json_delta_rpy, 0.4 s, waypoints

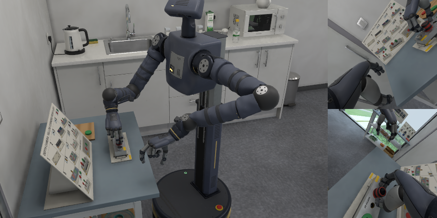R 478 39 77, 0 -1 -100, 27 96 0, 33, tips 15 22 124, 24 71 126, 6 69 125, -10 43 58, -22 41 52. L 439 329 122, 34 10 -94, -89 36 -29, 66, tips 15 -6 125, 24 -87 125, 7 -87 125, -10 -40 66, -21 -39 59. Base. Camera 873 1213 897, -43 -77 -48, -87 50 -2

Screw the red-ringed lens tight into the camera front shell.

{"right": {"position": {"x": 0.2, "y": 0.3, "z": 0.5}, "rotation": {"roll": 0.3, "pitch": 0.0, "yaw": 49.8}, "grip": 0.34, "thumb": {"thumb_x": 0.1, "thumb_y": 0.9, "thumb_z": 0.5}, "index": {"index_x": 0.0, "index_y": -0.5, "index_z": -0.2}, "middle": {"middle_x": 0.0, "middle_y": 0.7, "middle_z": 0.0}, "ring": {"ring_x": 0.0, "ring_y": -2.0, "ring_z": 6.7}, "little": {"little_x": 1.1, "little_y": -1.1, "little_z": 7.2}}, "left": {"position": {"x": 0.9, "y": 0.0, "z": -0.7}, "grip": 0.69, "thumb": {"thumb_x": 0.0, "thumb_y": -0.3, "thumb_z": 0.0}, "index": {"index_x": -0.1, "index_y": 0.6, "index_z": -0.1}, "middle": {"middle_x": 0.0, "middle_y": -0.2, "middle_z": 0.0}, "ring": {"ring_x": 0.0, "ring_y": 0.0, "ring_z": 0.2}, "little": {"little_x": 0.3, "little_y": 0.0, "little_z": 0.0}}, "base": {"forward": 0.1, "left": -0.1, "turn_left": 0.0}}
